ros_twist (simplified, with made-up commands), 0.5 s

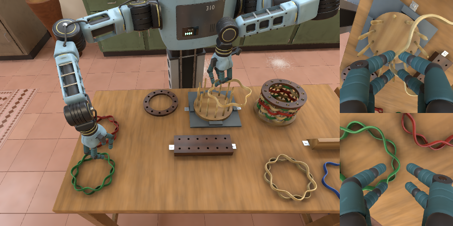R 449 -475 75, -1 2 -100, -75 66 1, 31, tips 19 -24 131, 19 24 131, -19 23 131, -19 -24 131. L 296 36 182, 1 0 -100, 95 31 1, 4, tips 18 11 130, 19 -9 130, -19 -10 130, -19 10 130. Base. Camera 894 -263 742, -64 9 -76, 20 98 -5

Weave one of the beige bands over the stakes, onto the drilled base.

right_twist: {linear: {x: 0.000, y: -0.002, z: -0.004}, angular: {x: -0.01, y: 0.00, z: -0.01}}
right_gripper: {position: 0.032}
right_thumb: {thumb_x: 0.000, thumb_y: 0.000, thumb_z: 0.000}
right_index: {index_x: 0.000, index_y: 0.000, index_z: 0.000}
right_middle: {middle_x: 0.000, middle_y: 0.000, middle_z: 0.000}
right_ring: {ring_x: 0.000, ring_y: 0.000, ring_z: 0.000}
left_twist: {linear: {x: -0.097, y: -0.037, z: -0.023}, angular: {x: 0.00, y: 0.00, z: 0.00}}
left_gripper: {position: 0.000}
left_thumb: {thumb_x: 0.000, thumb_y: 0.000, thumb_z: 0.000}
left_index: {index_x: 0.000, index_y: 0.000, index_z: 0.000}
left_middle: {middle_x: 0.000, middle_y: 0.000, middle_z: 0.000}
left_ring: {ring_x: 0.000, ring_y: 0.000, ring_z: 0.000}
cmd_vel: {linear: {x: 0.000, y: 0.000}, angular: {z: 0.000}}
